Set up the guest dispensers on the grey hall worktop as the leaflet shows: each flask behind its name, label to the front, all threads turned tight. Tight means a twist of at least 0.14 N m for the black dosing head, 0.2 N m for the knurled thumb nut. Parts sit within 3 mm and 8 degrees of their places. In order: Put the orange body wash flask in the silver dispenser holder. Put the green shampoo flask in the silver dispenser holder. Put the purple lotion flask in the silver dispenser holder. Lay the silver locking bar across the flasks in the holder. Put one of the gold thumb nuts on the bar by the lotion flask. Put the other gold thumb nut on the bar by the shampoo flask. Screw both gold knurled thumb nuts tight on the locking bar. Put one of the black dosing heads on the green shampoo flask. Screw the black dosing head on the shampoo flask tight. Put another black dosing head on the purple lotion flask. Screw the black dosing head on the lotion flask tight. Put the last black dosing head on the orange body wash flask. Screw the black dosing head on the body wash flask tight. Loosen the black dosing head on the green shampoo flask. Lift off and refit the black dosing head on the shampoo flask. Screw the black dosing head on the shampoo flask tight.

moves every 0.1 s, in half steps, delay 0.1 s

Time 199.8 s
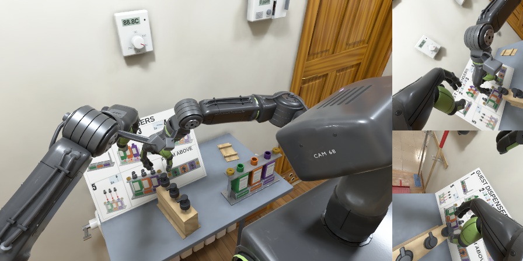C535 R464632389500600500404500528046t515516625i523577626m507577626r490540566l479539560e561593404 L451589369478590538485535408031t515476624i524430625m506430625r490460566l479461560e425587269

R508498503 L506498501
L508498501
R506498501
hold
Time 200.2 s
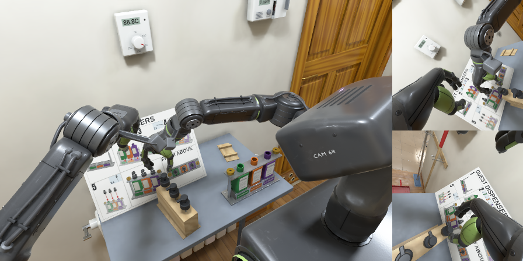C535 R465632389500600500404500528046t515516625i523577626m507577626r490540566l479539560e562594404 L452590370478590538485535408031t515476624i524430625m506430625r490460566l479461560e425587270

hold
R508512503500512500500
R513528509500524500500
R513540509500524500500
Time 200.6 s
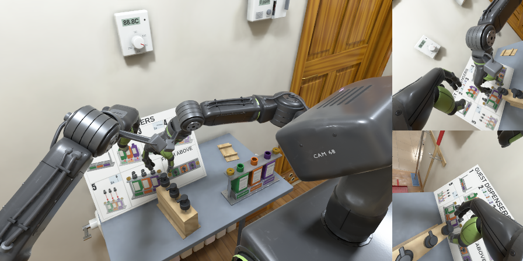C535 R466635390500600500407500536046t515516625i523577626m507577626r490540566l479539560e562595404 L452590369478590538485535408031t515476624i524430625m506430625r490460566l479461560e425587270

R511544507500520500500
R508546503
R504546500t500501500i500499500m499499500
R502540498t501507499i500496499m499496499r500500499l500500499
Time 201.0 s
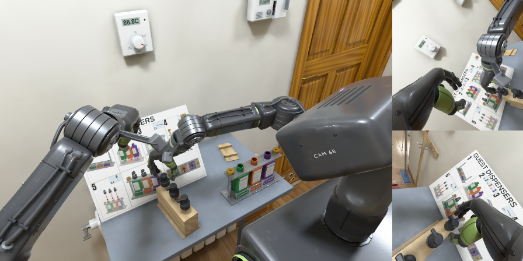C535 R467646391501600500410500544046t515516625i523577626m507577626r490540566l479539560e562600405 L452590370478590538485535408031t515476624i524430625m506430625r490460566l479461560e425587270

R502532498t500501500i500499500m500499500r499500500e498516500
R504518498t500508499i500496499m500496499r500500499e500506500
R504504498t500499500i501500500m501500500r500500501
hold
